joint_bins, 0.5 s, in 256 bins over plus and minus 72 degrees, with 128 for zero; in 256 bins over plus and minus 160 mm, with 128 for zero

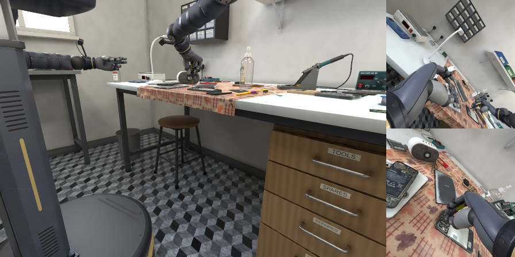R joints 60 43 -91 107 16 -68 88, 555 -159 819, 14 0 -99, 99 -10 14, 3, tips 15 39 124, 24 57 125, 6 57 125, -10 43 56, -22 42 51. L joints -17 26 7 103 120 -36 -3, 471 229 904, 29 -96 0, -96 -29 0, 35, tips 15 -22 124, 24 -72 125, 6 -72 125, -10 -40 66, -22 -39 59. Torso joints 704. Base. Camera -283 -670 856, 82 49 -29, 52 -86 0

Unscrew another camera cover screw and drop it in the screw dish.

128 128 128 129 129 127 128 0 128 128 128 128 127 128 128 128 128 128 128 128 128 128 128 128 128 128 128 128 128 128 92 128 128 128 128 128 128 128 128 128 128 128 128 128 128 128 128 128 128 128
